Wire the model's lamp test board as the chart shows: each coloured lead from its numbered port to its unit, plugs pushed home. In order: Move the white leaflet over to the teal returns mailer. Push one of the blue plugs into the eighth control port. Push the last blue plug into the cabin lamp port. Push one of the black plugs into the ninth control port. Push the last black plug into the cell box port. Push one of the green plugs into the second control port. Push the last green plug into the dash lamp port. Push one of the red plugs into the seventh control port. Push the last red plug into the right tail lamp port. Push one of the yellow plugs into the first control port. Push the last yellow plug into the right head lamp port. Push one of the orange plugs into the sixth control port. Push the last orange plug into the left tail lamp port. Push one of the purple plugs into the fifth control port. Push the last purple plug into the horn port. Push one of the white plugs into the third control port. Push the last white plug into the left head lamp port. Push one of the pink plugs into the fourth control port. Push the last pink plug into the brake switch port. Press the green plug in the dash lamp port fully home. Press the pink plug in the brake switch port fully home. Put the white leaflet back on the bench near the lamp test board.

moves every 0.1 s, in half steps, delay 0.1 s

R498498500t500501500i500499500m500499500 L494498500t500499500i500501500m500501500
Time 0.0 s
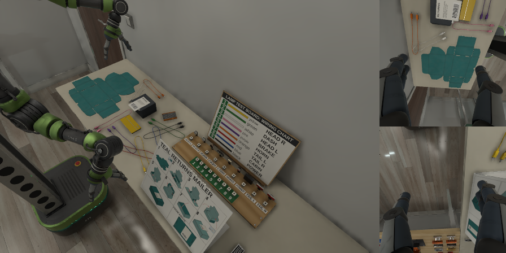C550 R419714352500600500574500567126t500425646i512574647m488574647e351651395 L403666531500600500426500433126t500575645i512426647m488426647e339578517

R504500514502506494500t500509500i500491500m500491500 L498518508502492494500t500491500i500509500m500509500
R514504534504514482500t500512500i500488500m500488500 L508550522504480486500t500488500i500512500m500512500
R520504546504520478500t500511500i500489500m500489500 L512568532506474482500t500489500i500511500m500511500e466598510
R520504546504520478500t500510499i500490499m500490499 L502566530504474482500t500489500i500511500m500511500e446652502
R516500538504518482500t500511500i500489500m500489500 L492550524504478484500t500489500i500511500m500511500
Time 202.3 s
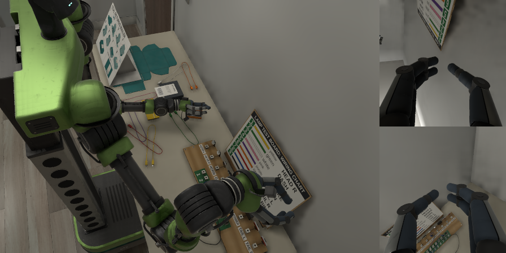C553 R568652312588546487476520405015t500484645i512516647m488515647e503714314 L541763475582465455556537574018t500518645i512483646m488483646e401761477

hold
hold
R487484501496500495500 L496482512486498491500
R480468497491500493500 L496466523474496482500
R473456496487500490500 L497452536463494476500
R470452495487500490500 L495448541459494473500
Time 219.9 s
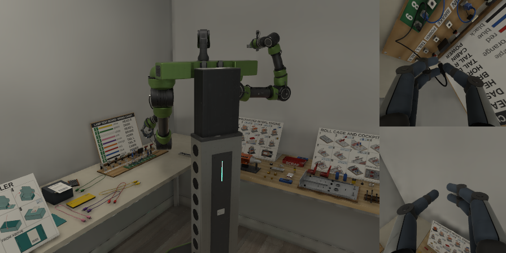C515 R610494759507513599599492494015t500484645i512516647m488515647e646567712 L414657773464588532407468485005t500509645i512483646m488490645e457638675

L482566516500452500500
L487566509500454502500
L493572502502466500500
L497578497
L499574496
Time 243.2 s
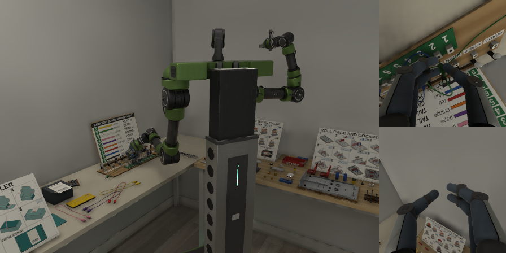C515 R628494748507513599600492495015t500484645i512516647m488515647e664567701 L394682719455588518417467455005t500509646i512483647m488489645e469647639

L498512493
L499516496
L499518496
L499518498
L499516498
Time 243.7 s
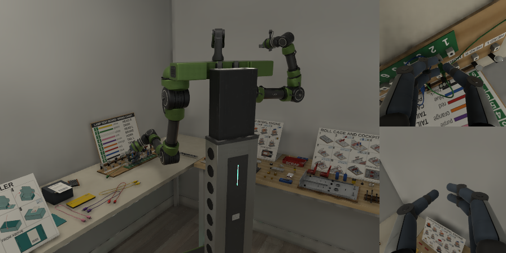C515 R628494748507513599600492495015t500484645i512516647m488515647e664567701 L394685719455588517418466454005t500509646i512483647m488489645e469647639

L499516498
L497518495
L497518495
L497516495
L499514496
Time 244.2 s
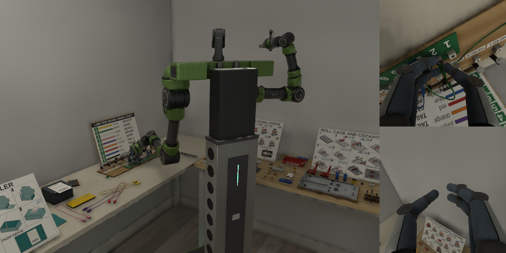C515 R629494748507513599600492494015t500484645i512516647m488515647e664567701 L394687719454587518418466454006t500509646i512483647m488490644e469648639

L500514498
hold
L498514500
L496512501
L494514499
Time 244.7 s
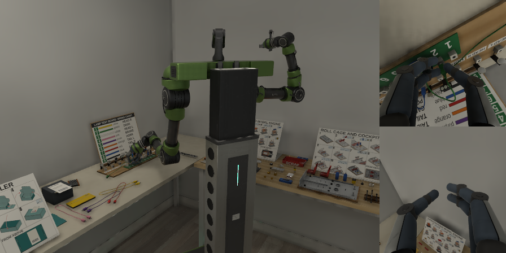C515 R629494748507513599600492495015t500484645i512516647m488515647e664567702 L394687719454587518418466454006t500510646i512483647m488491643e469648639

L493514496
hold
L497512495
L499510496
hold
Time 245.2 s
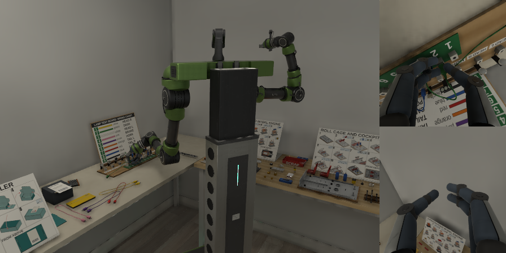C515 R629494748507513599600492494015t500484645i512516647m488515647e664567702 L394688719455587518418467454006t500510646i512483647m488491644e469647639

hold
L499502498
L500496498
L500494498
hold
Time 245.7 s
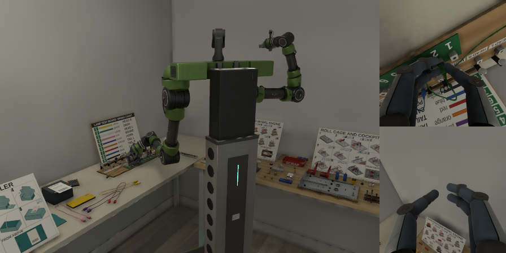C515 R628494748507513599600492495015t500484645i512516647m488515647e664567702 L394688719455587517418467454006t500510646i512483647m488491644e469648639

hold
hold
Lt500491496m500515493
Lt500497499m500505498
Lt500501500i500499500m500499500
Lt500502500i500497500m500498500
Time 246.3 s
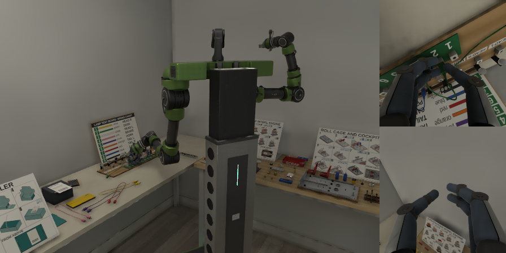C515 R628494748507513599600492495015t500484645i512516647m488515647e664567701 L394688719455588517418467454006t500510646i512483647m488491644e469648639

Lt500503500i500496500m500497500
Lt500504500i500495500m500496500
Lt500509499i500498500m500493501
Lt500507499i500501500m500494502
L499500498t500504500i500503500m500497502
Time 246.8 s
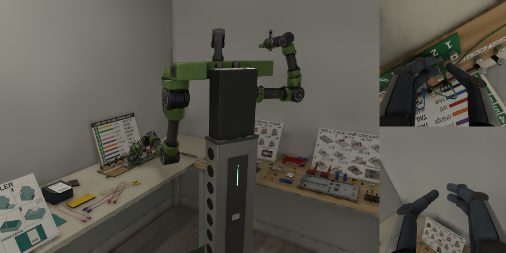C515 R628494748507513599600492494015t500484645i512516647m488515647e664567701 L394688719455587517418466454017t500516646i512478647m488485644e469647639

Lt500501500
Lm500500501
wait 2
L500492498
L505482497
L510466494
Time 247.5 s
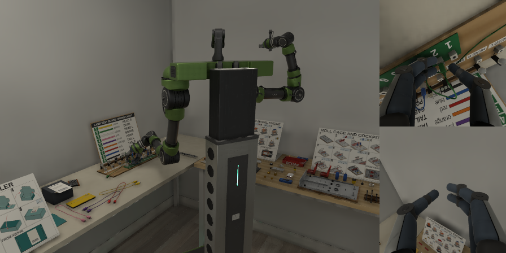C515 R628494748507513599600492495015t500484645i512516647m488515647e664567701 L394688719455588517418466454021t500520646i512481647m488482647e469647639

L517448492
L524424487
L524406486500502502500
L500408485501510513500
L467424485500518525500
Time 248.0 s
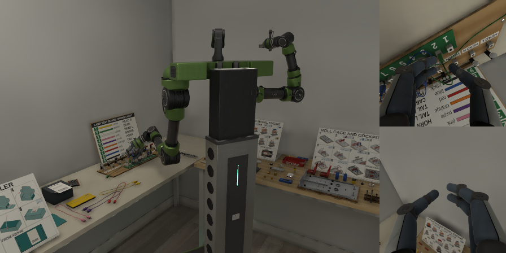C515 R628494748507513599600492494015t500484645i512516647m488515647e664567701 L397677718455587517418466454021t500520646i512481647m488482647e470648638

L438444484499524535500
L423456478498526541500
L417470471496526542500
L414480464496526542500
L412496455494528542500
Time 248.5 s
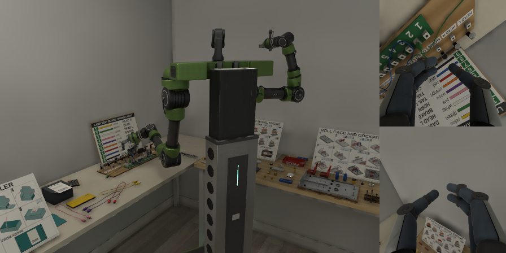C515 R628494748507513599600492495015t500484645i512516647m488515647e664567701 L387665715440577524421449466021t500520646i512481647m488482647e471649632

L410510446492530541500
L411530434488532538500
L412546422487534534500
L419560411485538527500
L427570405482542520500
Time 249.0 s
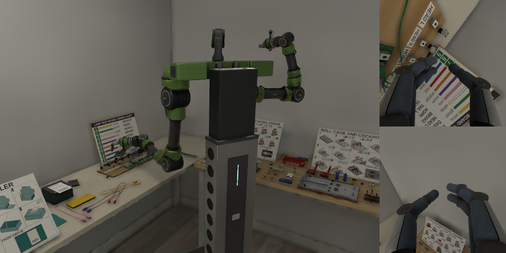C515 R628494748506513599600492495015t500484645i512516647m488515647e664567701 L369666705428561532432428485021t500520646i512481647m488482647e474651621

L440568404480544514500
L448560411478544507500
L461544424477540500500
L469534434477534494500
L475524444475530492500
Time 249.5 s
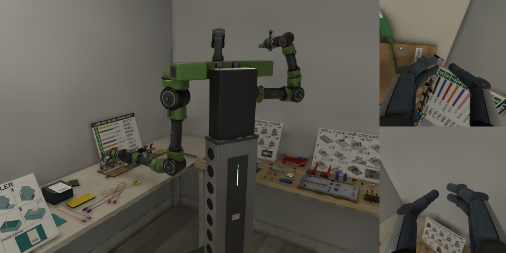C515 R628494748506513599600492495015t500484645i512516647m488515647e664567702 L357678688433559544440422514021t500520646i512481647m488482647e477652615

L474516446470528488500
L474512446467528485500
L476506449463526482500
L477504451462524480500
L481500454460522478500
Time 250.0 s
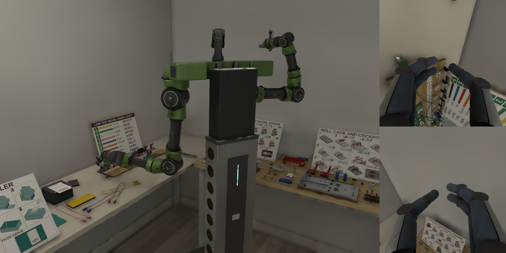C515 R628494748506513599600492495015t500484645i512516647m488515647e664567702 L352681678447573544440431541021t500520646i512481647m488482647e473651616

L484500457459518475500
L489498462459516473500
L496496468460512471500
L501494473460510469500
L507494481461508467500
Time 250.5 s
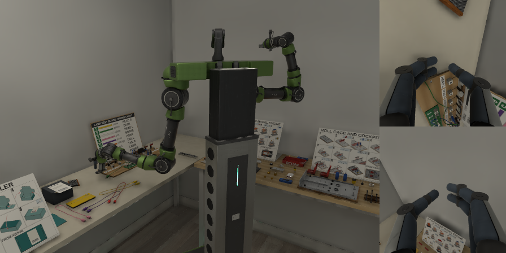C515 R628494748506513599600492495015t500484645i512516647m488515647e664567702 L350682670465590528437456564021t500520646i512481647m488482647e462650619

L513492489463506466500
L520492495464504464500
L526490503464504464500
L532498510467502467500
L535522517477502476500
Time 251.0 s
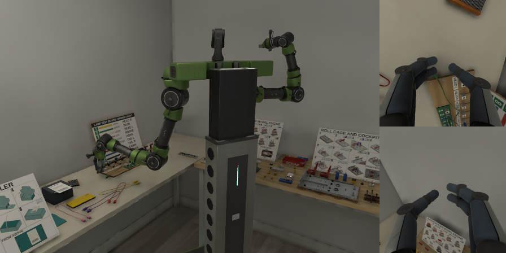C515 R628494748507513599600492495015t500484645i512516647m488515647e664567702 L353681668488599505434488574021t500520646i512481647m488482647e451647624

L534542521
L523538516
hold
hold
hold
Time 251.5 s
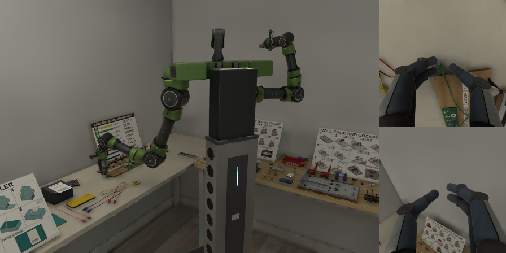C515 R628494748507513599600492495015t500484645i512516647m488515647e664567701 L359686671498600495434503575021t500520646i512481647m488482647e449646627

L500502498
hold
hold
L508518508500514500500t500498500i500502500m500501500
L516534517502524500500t500497499i500503499m500503499
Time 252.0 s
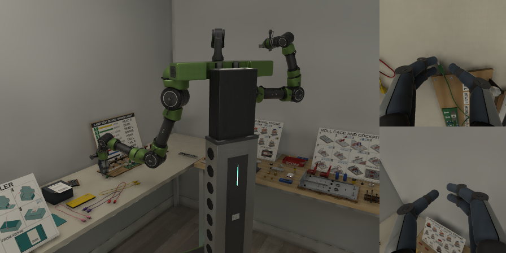C515 R628494748507513599600492495015t500484645i512516647m488515647e664567701 L359687671498600495434503575021t500520646i512481647m488482647e449646626

L524540520500524500500t500499500i500501500m500501500
L524534519502516500500
L518526511
L511522505
R499498496 L504516501
